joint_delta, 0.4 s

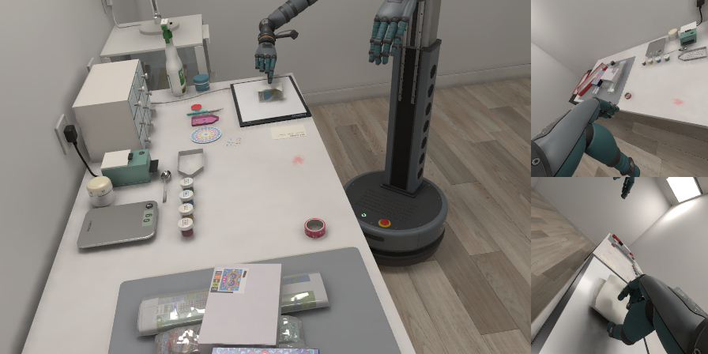R joints -40 39 29 82 124 -57 -110, 272 -383 783, 39 17 -90, 69 60 41, 28, tips 15 18 124, 15 77 125, 6 44 74, -10 40 66, -21 39 60. L joints 86 51 -76 115 60 -84 63, 478 149 1049, 0 0 -100, -100 0 0, 96, tips 15 12 123, 21 -106 124, 4 -106 125, -13 -107 122, -28 -104 102. Torso joints 761. Camera 1471 609 1459, -61 -54 -58, -61 78 -9

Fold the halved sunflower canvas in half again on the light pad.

R505497498504500501501510t501492500i500508500m500500501r500500500l500499500 L500500500500500500500500
